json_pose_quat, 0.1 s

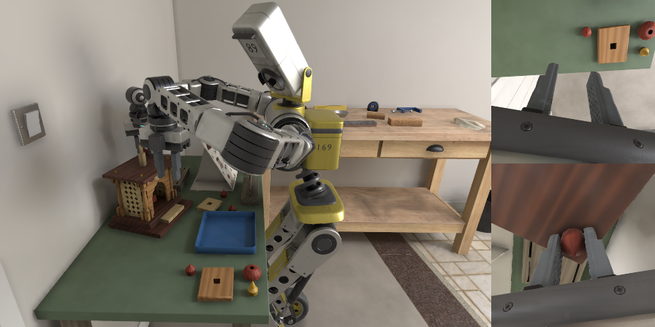R 564 -93 221, 0 0 -100, 90 43 0, 26. L 371 290 305, 0 0 -100, -95 30 0, 34. Base. Camera 167 999 633, 1 -92 -39, -100 -1 0
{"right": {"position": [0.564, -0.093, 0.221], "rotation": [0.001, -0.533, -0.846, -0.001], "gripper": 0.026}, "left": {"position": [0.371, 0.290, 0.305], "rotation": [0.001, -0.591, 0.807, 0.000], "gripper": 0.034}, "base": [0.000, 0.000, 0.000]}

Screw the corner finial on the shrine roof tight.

{"right": {"position": [0.564, -0.094, 0.220], "rotation": [-0.002, -0.734, -0.679, 0.003], "gripper": 0.019}, "left": {"position": [0.371, 0.290, 0.306]}}
